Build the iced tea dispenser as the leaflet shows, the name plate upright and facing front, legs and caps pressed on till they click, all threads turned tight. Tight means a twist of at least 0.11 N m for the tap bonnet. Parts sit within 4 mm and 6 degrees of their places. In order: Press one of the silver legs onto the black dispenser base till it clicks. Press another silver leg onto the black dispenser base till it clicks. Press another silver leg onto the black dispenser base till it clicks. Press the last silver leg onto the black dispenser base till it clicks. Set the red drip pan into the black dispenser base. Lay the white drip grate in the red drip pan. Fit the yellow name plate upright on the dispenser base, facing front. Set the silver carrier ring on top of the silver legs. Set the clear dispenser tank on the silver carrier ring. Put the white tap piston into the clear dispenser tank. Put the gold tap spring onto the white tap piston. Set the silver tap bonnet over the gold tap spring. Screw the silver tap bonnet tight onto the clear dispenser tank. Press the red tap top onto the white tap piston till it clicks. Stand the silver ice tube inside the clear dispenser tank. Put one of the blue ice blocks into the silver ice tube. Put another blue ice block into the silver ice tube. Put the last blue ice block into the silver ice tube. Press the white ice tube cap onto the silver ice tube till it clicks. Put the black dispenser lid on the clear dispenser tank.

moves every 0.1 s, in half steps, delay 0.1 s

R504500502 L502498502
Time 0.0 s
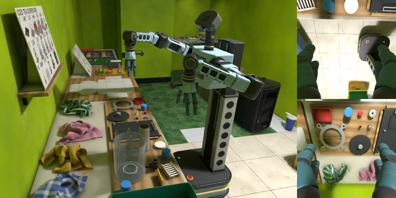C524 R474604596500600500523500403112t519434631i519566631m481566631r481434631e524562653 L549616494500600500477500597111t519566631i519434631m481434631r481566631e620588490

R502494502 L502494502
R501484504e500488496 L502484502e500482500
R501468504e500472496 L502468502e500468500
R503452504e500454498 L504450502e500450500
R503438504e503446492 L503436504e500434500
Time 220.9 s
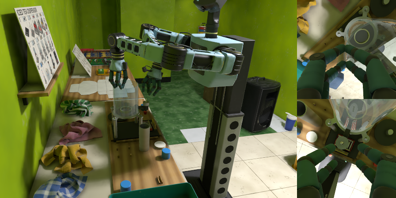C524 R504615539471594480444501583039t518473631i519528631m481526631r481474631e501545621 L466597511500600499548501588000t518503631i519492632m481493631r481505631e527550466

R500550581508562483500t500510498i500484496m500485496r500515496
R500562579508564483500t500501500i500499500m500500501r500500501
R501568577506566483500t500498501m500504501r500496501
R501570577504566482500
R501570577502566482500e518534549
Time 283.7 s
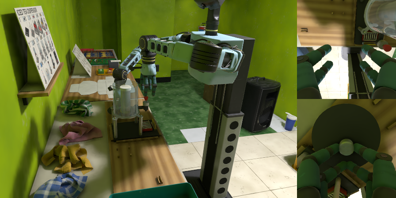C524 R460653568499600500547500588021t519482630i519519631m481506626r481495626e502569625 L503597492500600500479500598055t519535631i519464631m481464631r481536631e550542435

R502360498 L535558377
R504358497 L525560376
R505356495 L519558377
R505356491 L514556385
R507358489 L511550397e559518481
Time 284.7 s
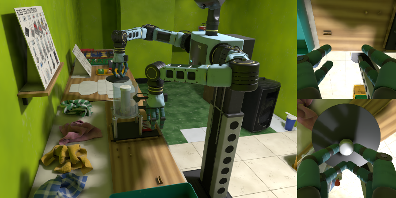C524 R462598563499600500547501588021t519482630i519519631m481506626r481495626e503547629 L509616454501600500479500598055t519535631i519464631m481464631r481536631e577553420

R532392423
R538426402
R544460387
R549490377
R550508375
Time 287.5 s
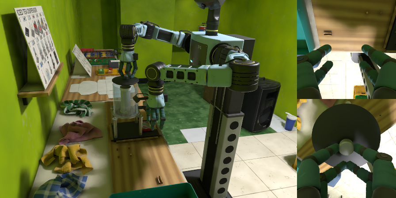C524 R477589523500600501547500588021t519481631i519518631m481506626r481495626e499540596 L509616454500600500479500598055t519535631i519464631m481464631r481536631e577553420

R504512502
R501512504
R501512504
R501512504
R502512502
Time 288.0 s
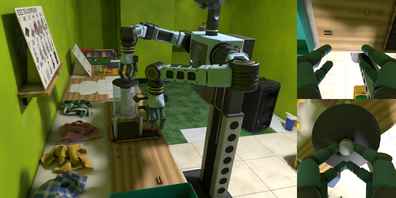C524 R477592523500600501547499588021t519481631i519518631m481506626r481495626e499541596 L509616454500600500479500598055t519535631i519464631m481464631r481536631e577553420

R502510502
R502508502
hold
hold
hold
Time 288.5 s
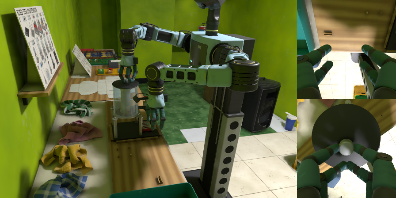C524 R477594523500600501547499588021t519481630i519518631m481506626r481495626e499542596 L509616454500600500479500598055t519535631i519464631m481464631r481536631e577553420

R503498504
R503498506
hold
R503500506t500513496i500479491m500492497r500508496
R503498504t500504499i500493498m500497499r500503499
Rt500499500i500501500m500501500r500499500
Rt500497500i500503500m500503500r500497500
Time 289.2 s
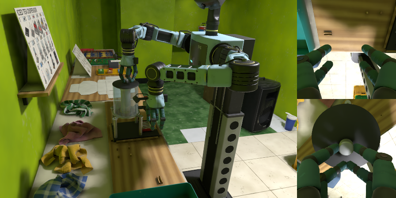C524 R477594523500600501547499588022t519480631i519519631m481507626r481494627e499542597 L509616454500600500479500598055t519535631i519464631m481464631r481536631e577553420

R503494504t500496500i500505500m500505500r500495500
R503482504t500492500i500508500m500513503r500486503
R501466504t500494500i500505500m500513503r500486503
R501442508t500486500i500514500m500524504r500476504
R502426518t500490500m500520502r500480502
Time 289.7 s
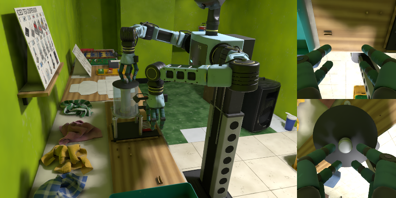C524 R477591524500600501547499588039t519472631i519527631m481519629r481481629e499541597 L509616454500600500479500598055t519535631i519464631m481464631r481536631e577553420

R502436553
R503464589m500507500r500493500e504480579
R502500617t500499500
R500528629r500498500
R500546631
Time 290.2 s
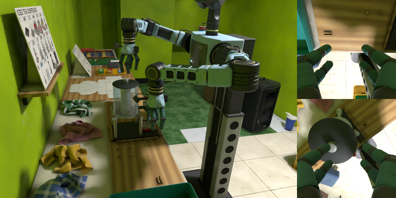C524 R477583537499600500547500588059t519462631i519537631m481537631r481463631e500536607 L509616454500600500479500598055t519535631i519464631m481464631r481536631e577553420

R502558629
R502562627m500501500
R503564625
R503562625
R502562627
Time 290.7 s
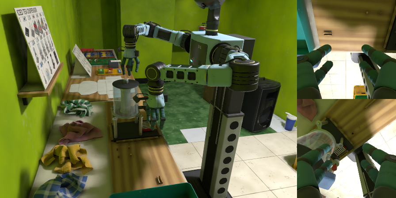C524 R477594562499600500547500588059t519462631i519537631m481538631r481462631e505543631 L509616454500600500479500598055t519535631i519464631m481464631r481536631e577553420

R503562625500500500500
R503562625
R503562625
R503560623
R502556615
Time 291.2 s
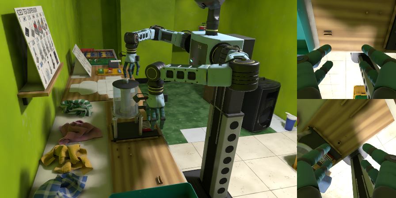C524 R477606586499600500547501588059t519462631i519537631m481538631r481462631e516550650 L509616454500600500479500598055t519535631i519464631m481464631r481536631e577553420

R503552603
R502540583
R502530563
R502518536
R502508518
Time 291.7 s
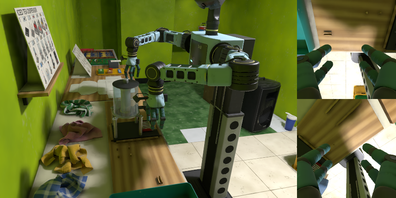C524 R477615604500600500547500588059t519462631i519537631m481538631r481462631e528555660 L509616454500600500479500598055t519535631i519464631m481464631r481536631e577553420

hold
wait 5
R502500498
hold
hold
R502498498
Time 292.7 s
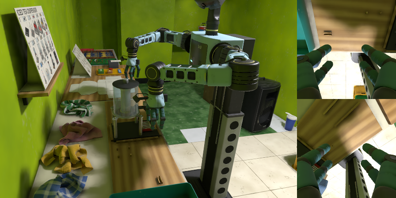C524 R477616605500600500547500588059t519462631i519537631m481538631r481462631e530555661 L509616454500600500479500598055t519535631i519464631m481464631r481536631e577553420

hold
hold
hold
hold
hold
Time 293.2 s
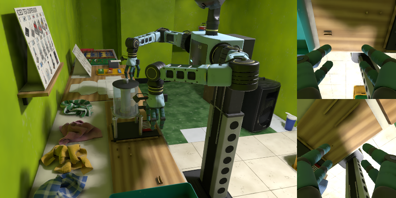C524 R477616605500600500547500588059t519462631i519537631m481538631r481462631e529555661 L509616454500600500479500598055t519535631i519464631m481464631r481536631e577553420

hold
hold
hold
hold
hold
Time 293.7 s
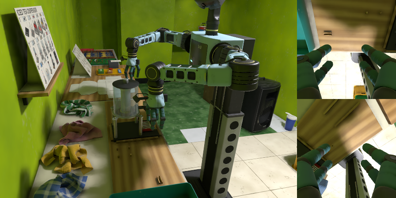C524 R477616605500600500547500588059t519462631i519537631m481538631r481462631e529555661 L509616454500600500479500598055t519535631i519464631m481464631r481536631e577553420

done
